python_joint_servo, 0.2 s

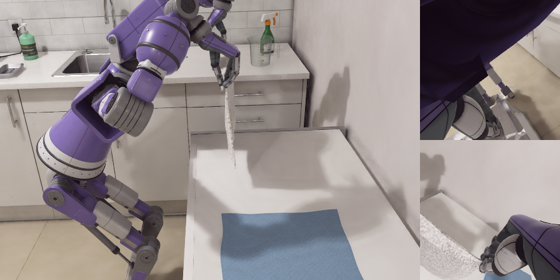R joints 159 69 -72 110 95 -106 41, 421 -300 340, 1 0 -100, 100 0 1, 0, tips 17 37 126, 23 51 126, 4 46 125, -13 47 122. L joints 168 26 -100 82 -35 115 63, 422 103 327, 34 0 -94, 94 0 34, 2, tips 15 -32 126, 17 -49 125, 5 -48 126, -13 -47 122. Torso joints 338. Camera 375 -1399 712, 0 89 -45, 100 -2 -3
right.servo_j([2.770, 1.209, -1.252, 1.915, 1.666, -1.856, 0.718])
right.gripper.move(0.000)
right.move_thumb(0.017, 0.037, 0.126)
right.move_index(0.023, 0.051, 0.126)
right.move_middle(0.004, 0.046, 0.125)
right.move_ring(-0.013, 0.047, 0.122)
left.servo_j([2.941, 0.461, -1.751, 1.430, -0.606, 1.999, 1.094])
left.gripper.move(0.002)
left.move_thumb(0.015, -0.032, 0.126)
left.move_index(0.017, -0.049, 0.125)
left.move_middle(0.005, -0.048, 0.126)
left.move_ring(-0.013, -0.047, 0.122)
torso.move(0.338)

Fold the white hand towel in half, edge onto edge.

right.servo_j([2.774, 1.209, -1.248, 1.910, 1.671, -1.868, 0.713])
right.move_thumb(0.018, 0.063, 0.116)
right.move_index(0.020, 0.036, 0.120)
right.move_middle(0.005, 0.041, 0.122)
right.move_ring(-0.013, 0.048, 0.122)
left.servo_j([2.944, 0.464, -1.749, 1.436, -0.601, 2.002, 1.104])
left.gripper.move(0.000)
left.move_thumb(0.017, -0.059, 0.116)
left.move_index(0.020, -0.035, 0.119)
left.move_middle(0.005, -0.041, 0.122)
